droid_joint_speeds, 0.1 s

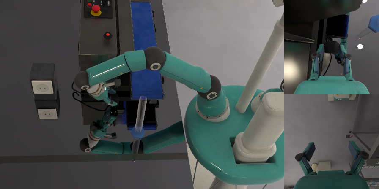R joints -16 33 45 -20 107 11, 524 -197 300, 0 0 -100, 0 100 0, 96. L joints 96 28 69 13 97 -8, 69 615 64, 24 -53 -81, -97 -7 -24, 45. Torso joints 530. Camera -933 682 1380, 61 -12 -78, -7 -99 9

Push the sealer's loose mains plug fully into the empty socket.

[0.00, 0.01, -0.01, 0.00, 0.00, 0.00, 0.00, 0.05, -0.15, 0.06, 0.04, -0.55, -0.21, 0.63, 0.000]
